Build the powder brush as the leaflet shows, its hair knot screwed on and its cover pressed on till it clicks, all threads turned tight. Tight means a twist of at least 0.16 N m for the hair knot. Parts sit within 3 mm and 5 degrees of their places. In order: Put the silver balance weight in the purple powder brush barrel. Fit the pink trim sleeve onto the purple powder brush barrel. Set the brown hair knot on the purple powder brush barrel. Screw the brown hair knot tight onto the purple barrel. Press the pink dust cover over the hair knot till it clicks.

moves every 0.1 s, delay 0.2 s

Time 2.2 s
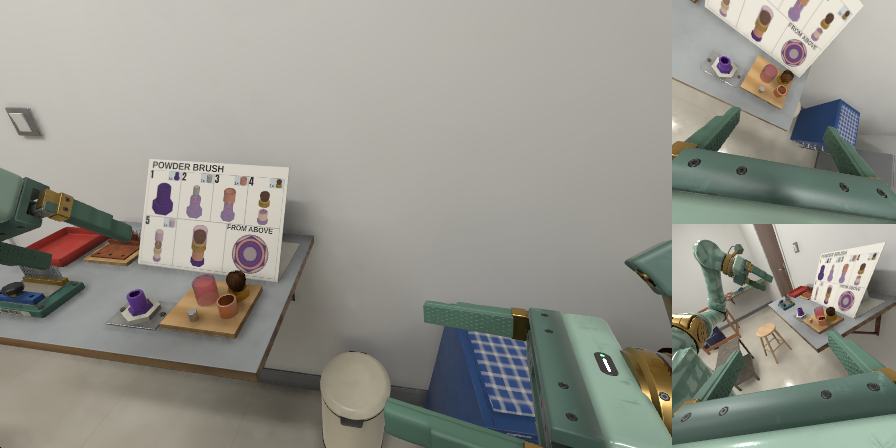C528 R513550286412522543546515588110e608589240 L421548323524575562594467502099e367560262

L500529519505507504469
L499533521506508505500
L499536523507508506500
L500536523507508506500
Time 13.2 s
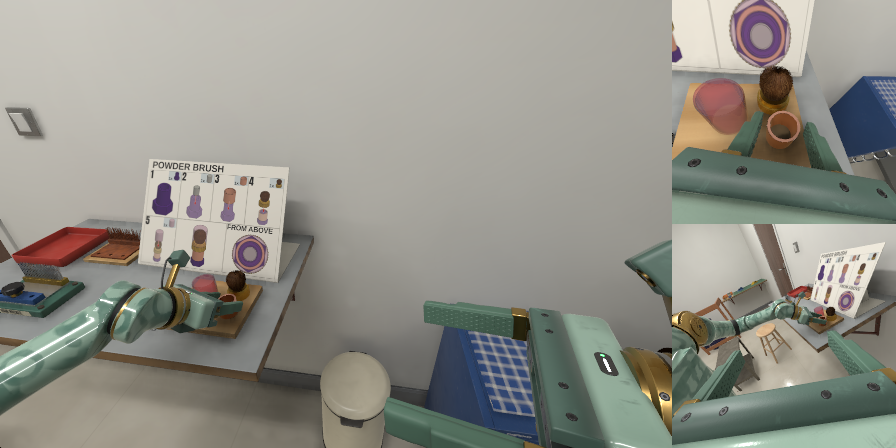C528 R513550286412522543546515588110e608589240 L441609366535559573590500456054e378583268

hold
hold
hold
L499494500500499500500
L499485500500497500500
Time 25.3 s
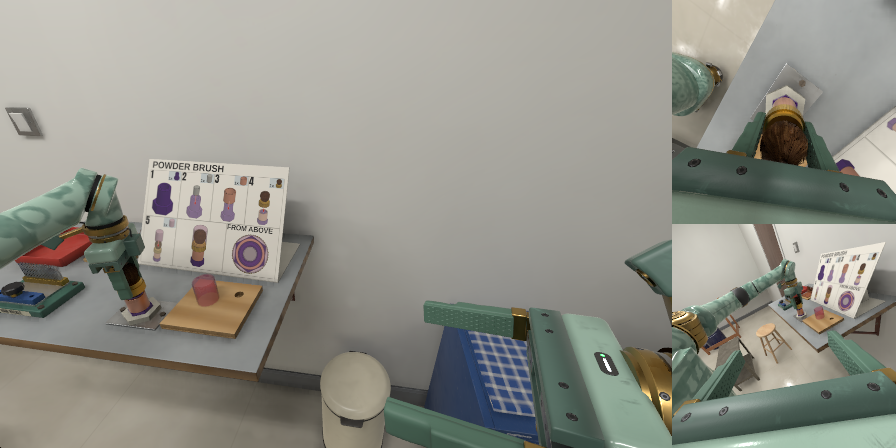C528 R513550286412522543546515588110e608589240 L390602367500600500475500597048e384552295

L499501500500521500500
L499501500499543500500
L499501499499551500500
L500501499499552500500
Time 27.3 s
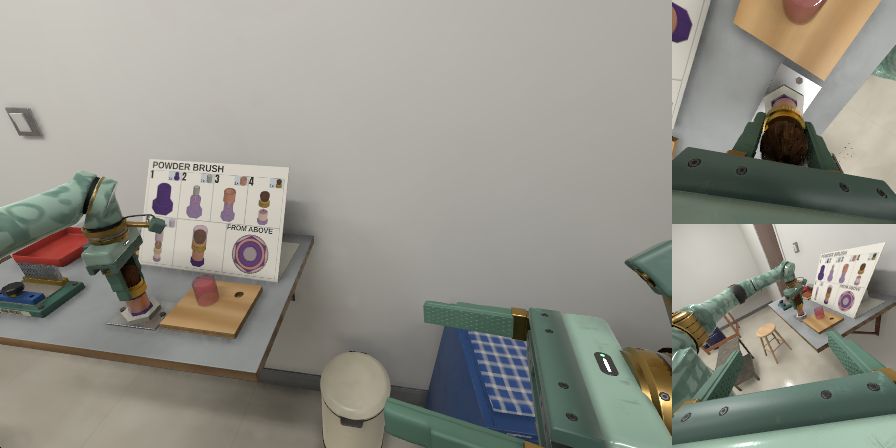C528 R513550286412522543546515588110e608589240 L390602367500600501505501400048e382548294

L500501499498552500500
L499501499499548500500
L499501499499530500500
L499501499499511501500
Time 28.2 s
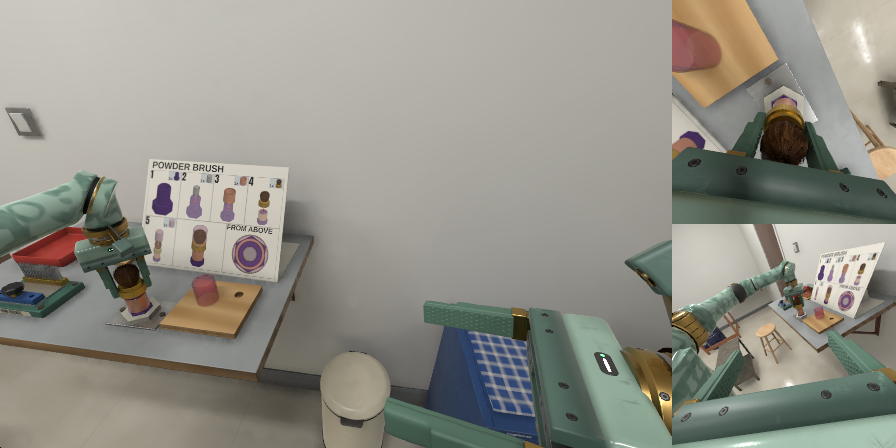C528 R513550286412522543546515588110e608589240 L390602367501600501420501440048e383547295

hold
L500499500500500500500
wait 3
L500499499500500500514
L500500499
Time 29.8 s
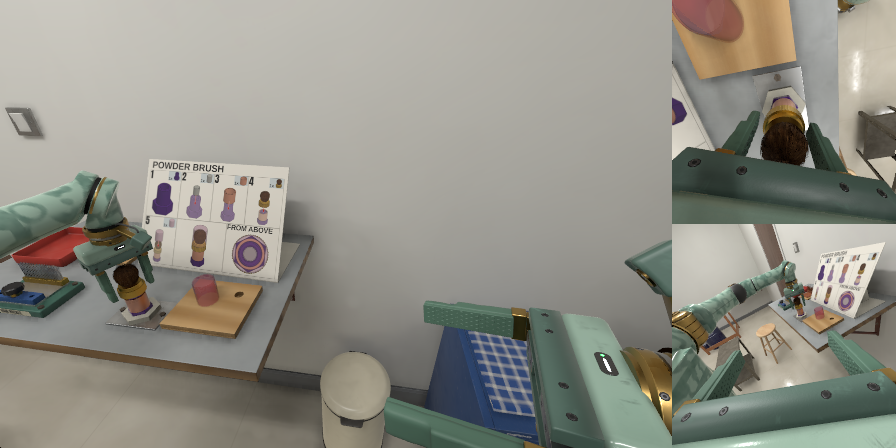C528 R513550286412522543546515588110e608589240 L390603367500600500464500407062e383547295

L499499500501446500500
L500499500501446500500
L500500499501446501500
L500500499501446501500
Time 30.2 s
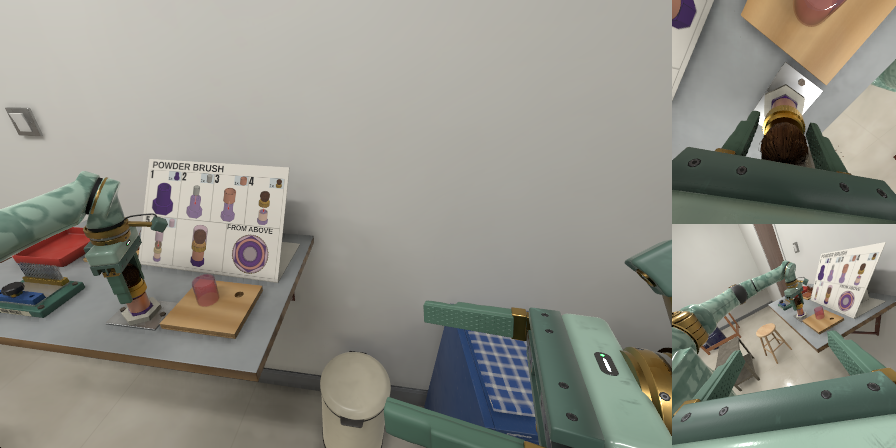C528 R513550286412522543546515588110e608589240 L389603367500600500544500410062e383549295

L500499500501447501500
L500499499500446500500
L500500499501446500500
L500500500501446501500
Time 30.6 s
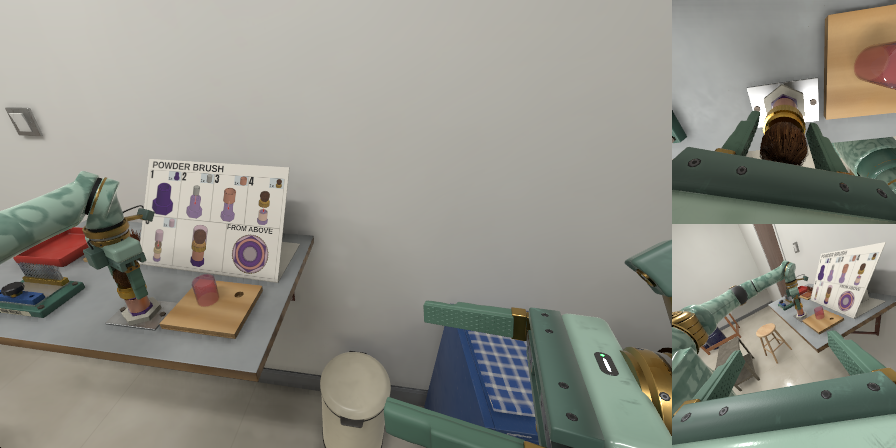C528 R513550286412522543546515588110e608589240 L390603367500600500595500470062e383550295

L500499500500446501500
L500500499500447501500
L500500499501447501500
L500499499501446501500
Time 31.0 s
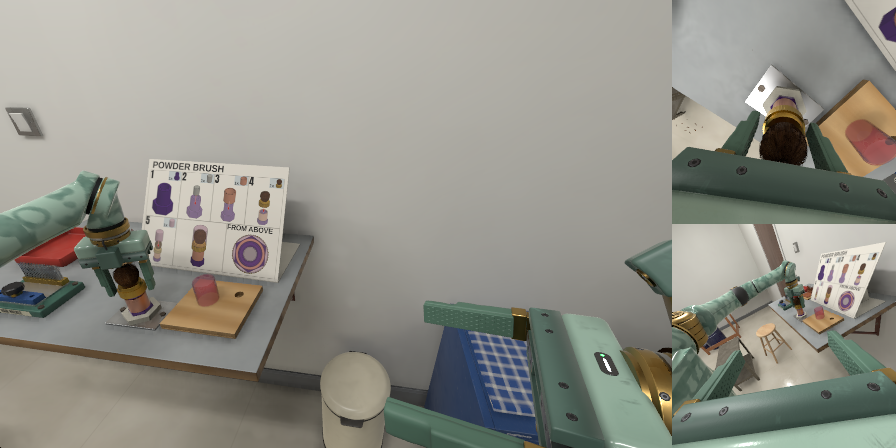C528 R513550286412522543546515588110e608589240 L389603367500600499587501549062e384551295

L500499499501446500500
L500500500501446500500
L500500500500447501500
L500500499500446501500
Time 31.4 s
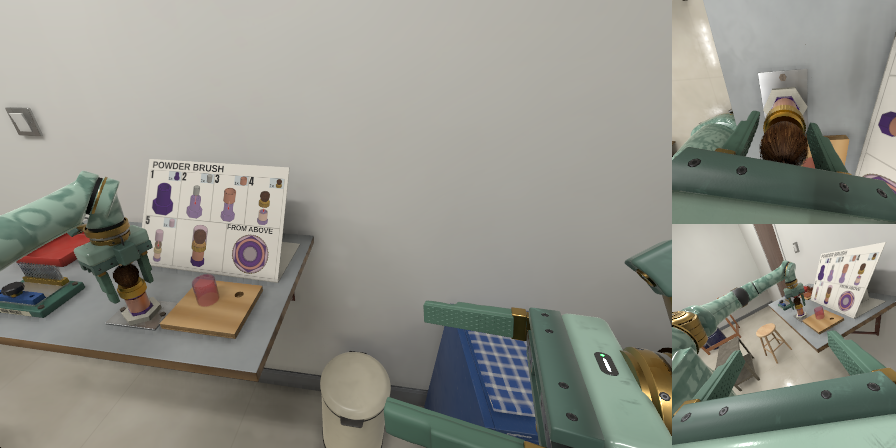C528 R513550286412522543546515588110e608589240 L390603367500600500534500594062e383552295

L500499499501447501500
L500499499501447500500
L500499500501446500500
L500500500500446500500
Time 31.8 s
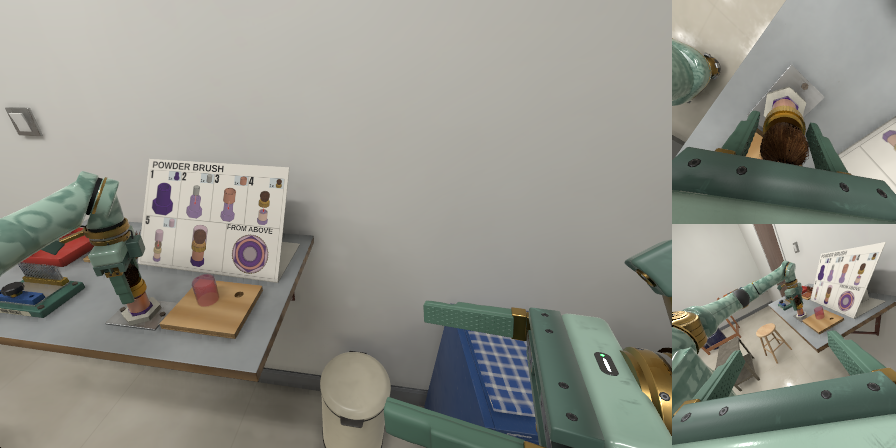C528 R513550286412522543546515588110e608589240 L389603367500600500447500585062e384554295

L501500500500460500500
L500500499500482500500
L500499499
hold
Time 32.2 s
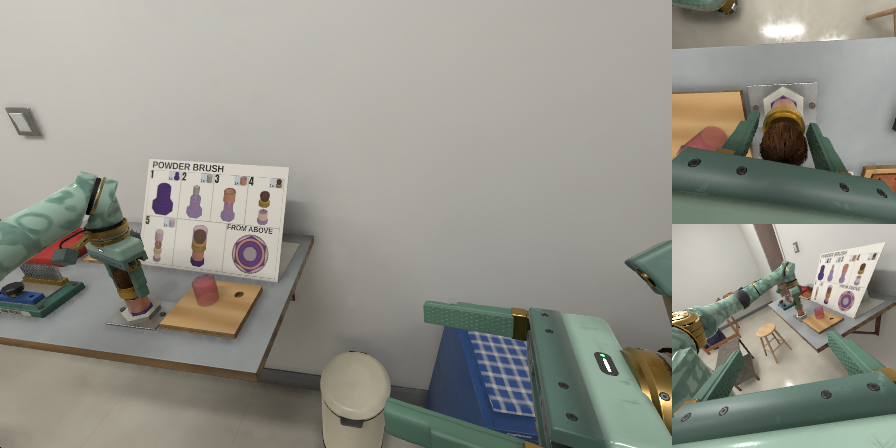C528 R513550286412522543546515588110e608589240 L390603367501600500406501534062e384556295

L500500500500501500460
L500500500500504500460
L500499499500509500460
L500499499500523500490
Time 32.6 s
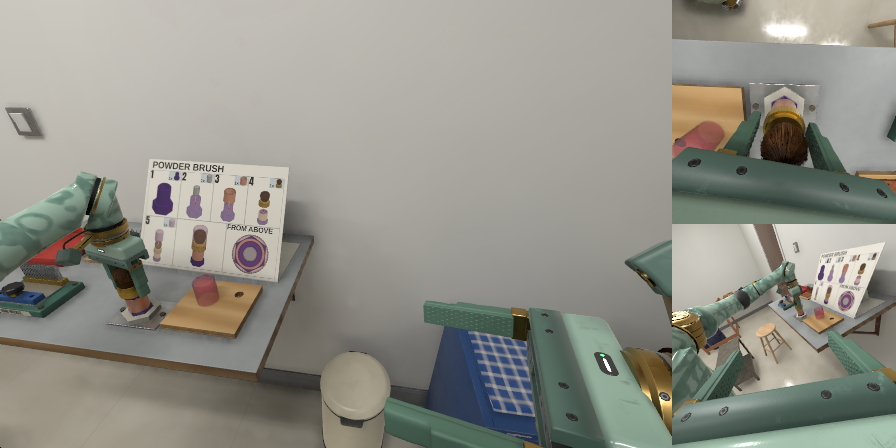C528 R513550286412522543546515588110e608589240 L390603367501600500406501534049e384556295

L500499500500540500490
L500499499499550500490
L500499499499552500500
L500499499499553499500
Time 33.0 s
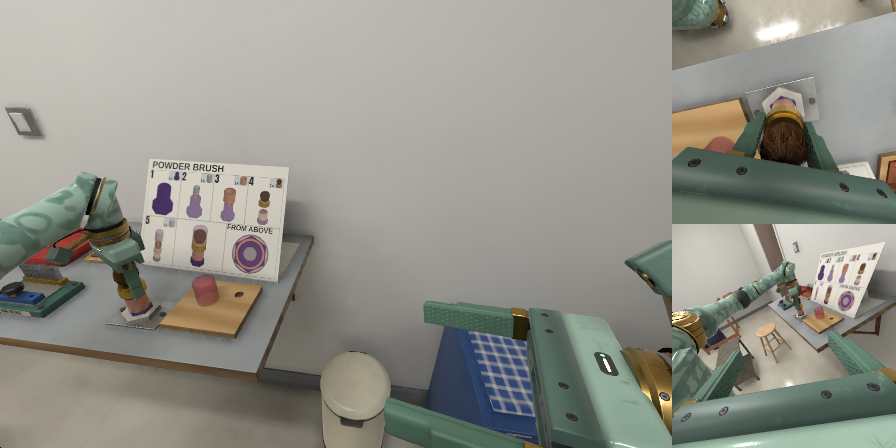C528 R513550286412522543546515588110e608589240 L390603367500600500423500564048e384555295

L500499499499552499500
L501499499499553499500
L501499499499552500500
L501499499499553500500
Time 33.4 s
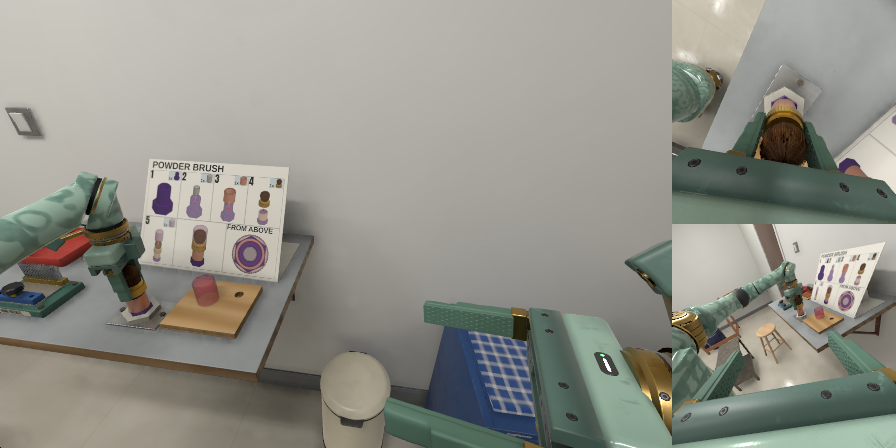C528 R513550286412522543546515588110e608589240 L389603367500600500501500600048e384553295

L500499498499553499500
L500500498499553499500
L500499498498552499500
L500499498498552500500
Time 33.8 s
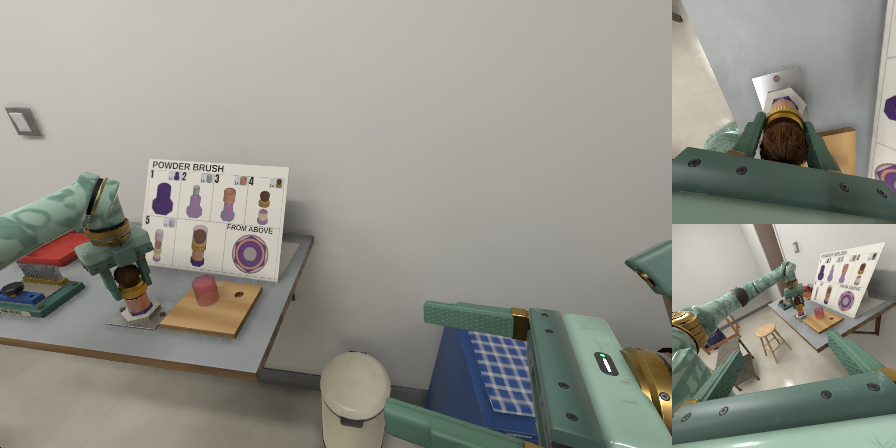C528 R513550286412522543546515588110e608589239 L390603367500600501572500569048e383551295

L500499498499552500500
L500499498499552500500
L500499498498552500500
L499499499498552500500
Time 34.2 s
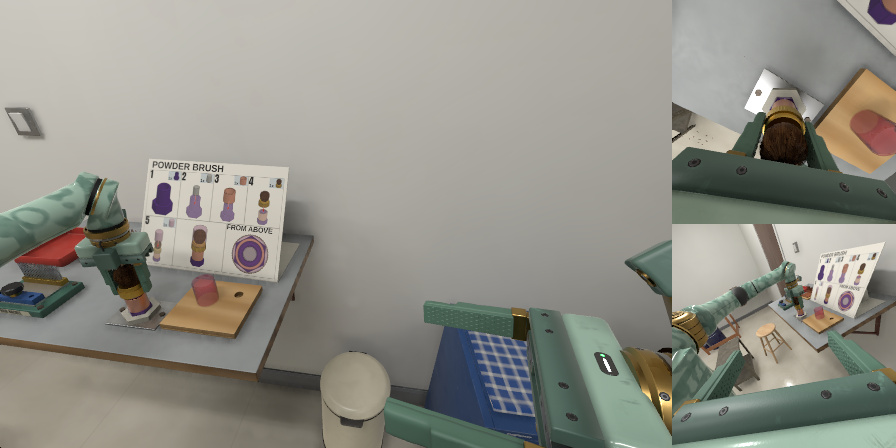C528 R513550286412522543546515588110e608589239 L390603367500600501600500497048e383550294

L499499499499553500500
L499499498499553500500
L499499499499553500500
L499499499499552500500
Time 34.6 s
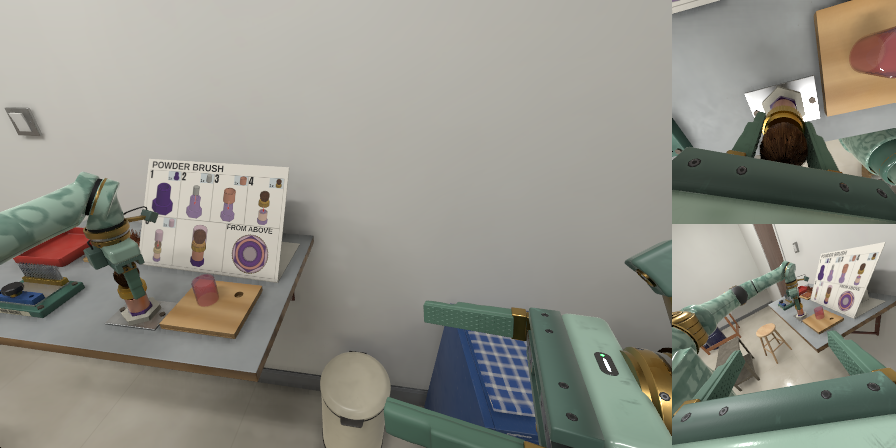C528 R513550286412522543546515588110e608589240 L390603367500600501575500434048e383549295

L499499499499552500500
L499499499499553500500
L499499499500553501500
L499499499500552501500
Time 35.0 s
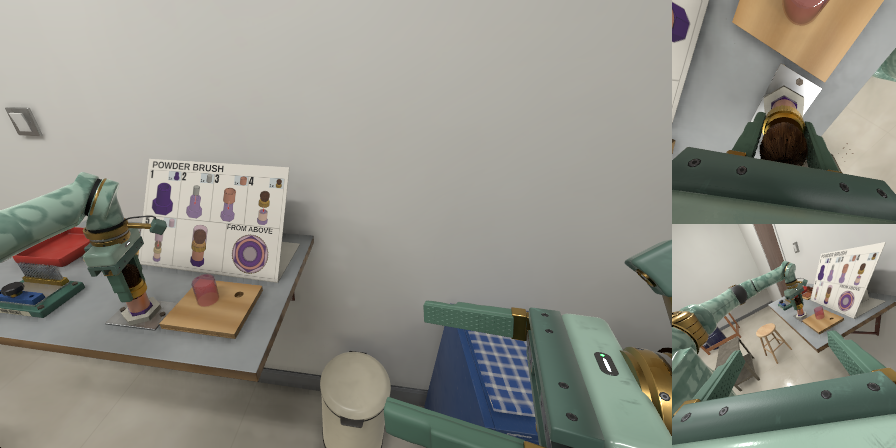C528 R513550286412522543546515588110e608589240 L390603367501600500505500400048e383548295

L499499499499552500500
L499499499499539500500
L499499499500518501500
L499499499500504501500
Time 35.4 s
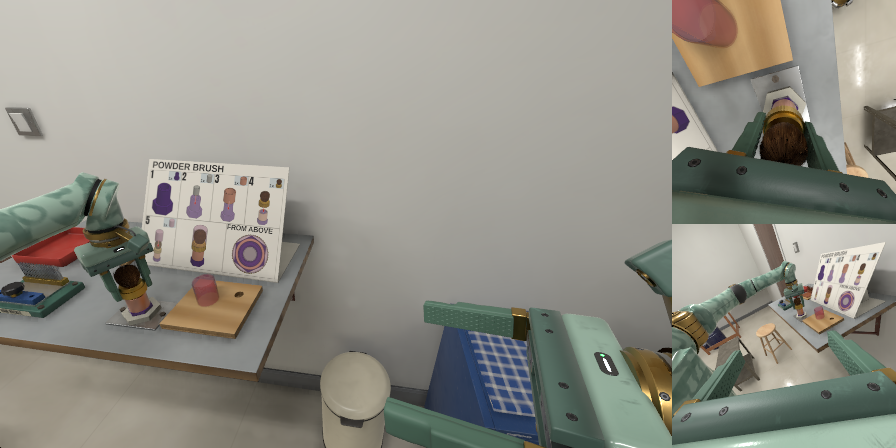C528 R513550286412522543546515588110e608589240 L390603367501600500433501426048e383548295

hold
L499499500500500501514
hold
hold
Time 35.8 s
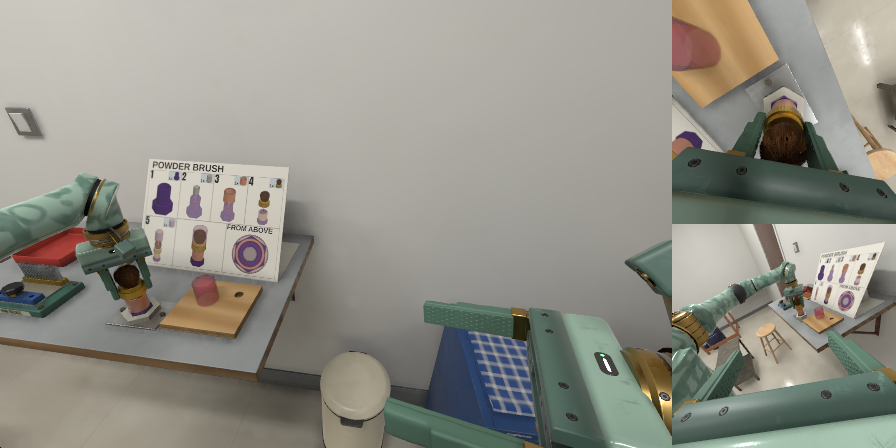C528 R513550286412522543546515588110e608589240 L390603367501600500422501438048e383547295

hold
L501500499500499500500
L501499499500485500500
L500499499500464500500
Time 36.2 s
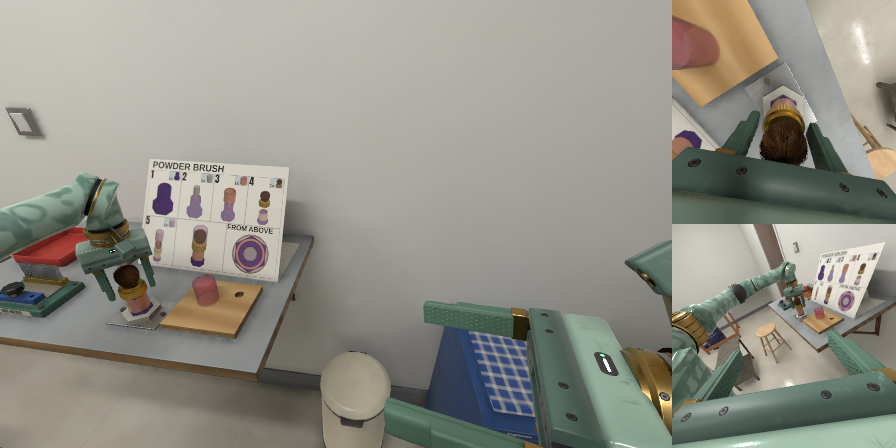C528 R513550286412522543546515588110e608589240 L390603367500600500422500438062e383547295

L500500500500451500500
L500500500501447501500
L500500500501446501500
L500499500501446501500
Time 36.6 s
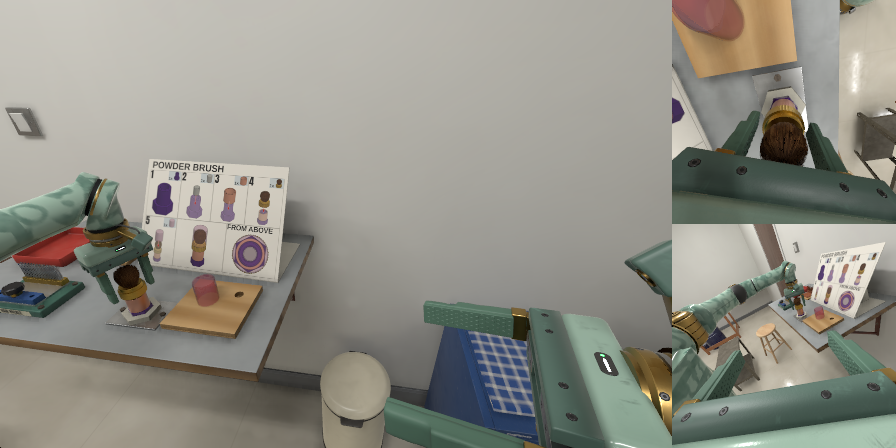C528 R513550286412522543546515588110e608589240 L390603367500600500466500406062e383548295

L500499499501447500500
L500499499501446500500
L500499500501447501500
L500500500500447501500
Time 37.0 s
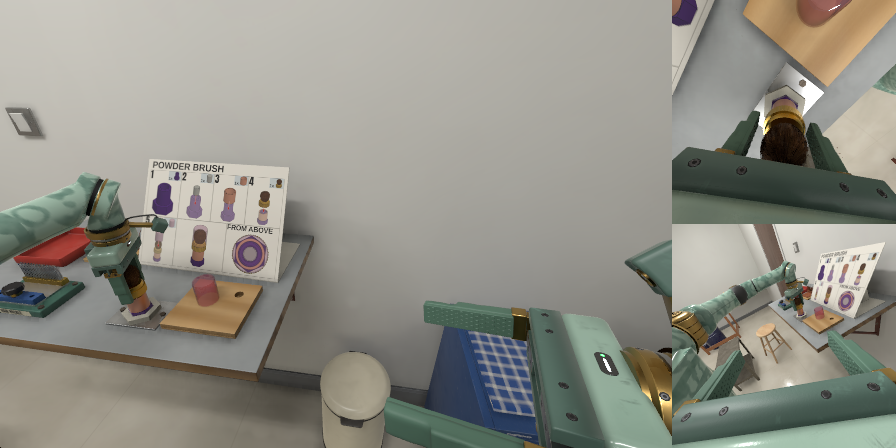C528 R513550286412522543546515588110e608589240 L390603367500600500536500407062e383549295

L500500500500446500500
L500500499501445500500
L500499499501447501500
L500499499501447501500
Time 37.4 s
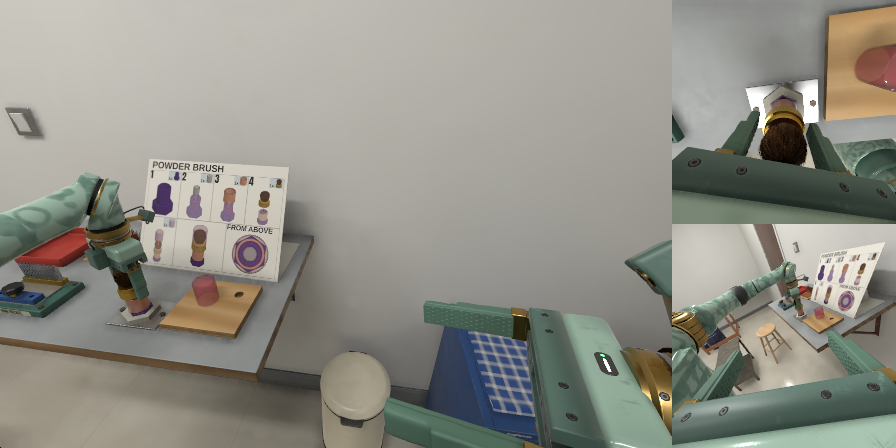C528 R513550286412522543546515588110e608589240 L390603367500600500592500462062e383550295

L500499500501447501500
L500500500500446501500e501498500
L500500500500447500500
L500499499501447500500
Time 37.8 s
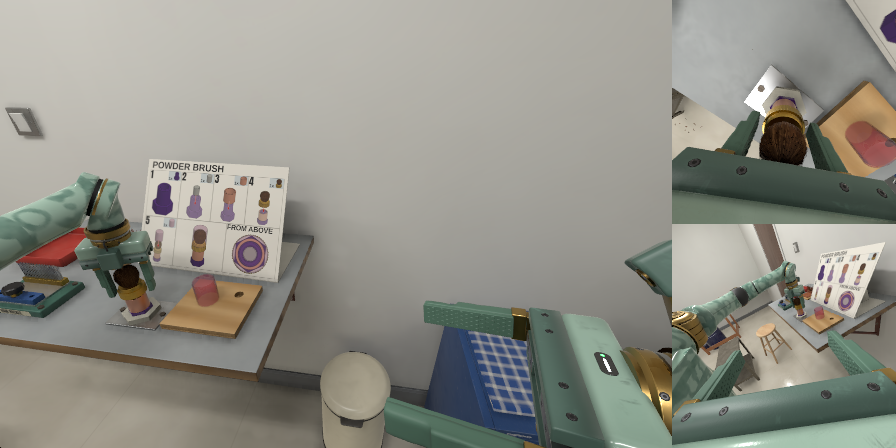C528 R513550286412522543546515588110e608589240 L390603367500600500587500550062e384551295

L500500499501446501500
L500500499500446501500
L500499500500446500500
L500499500501447501500
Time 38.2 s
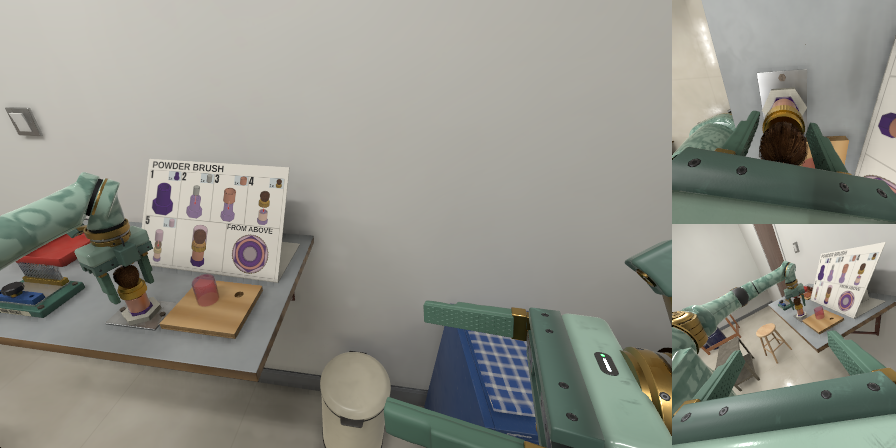C528 R513550286412522543546515588110e608589240 L390603367500600500533500594062e383552295

L500500499501447501500
L500500499500447500500
L500499500500447500500
L501500500500447501500
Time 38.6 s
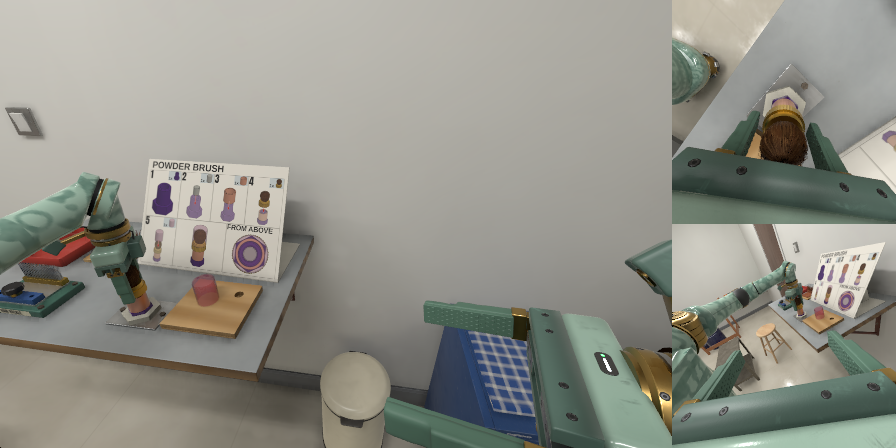C528 R513550286412522543546515588110e608589240 L390603367500600500454500589062e384553295

L501500500501460501500
L500499500501482500500
L500499499500496500500
hold
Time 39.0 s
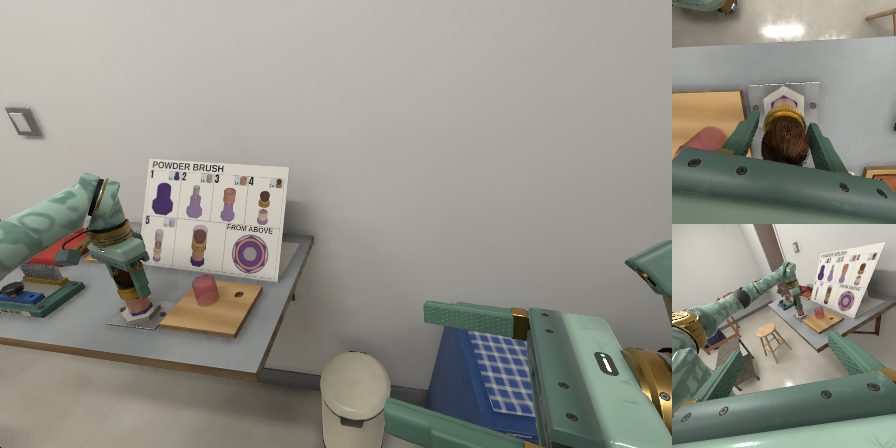C528 R513550286412522543546515588110e608589240 L390603367500600500406500534062e384555295

L500499500500500500460
L500499500500504500460
L500499499500510500460
L500500499500524499490
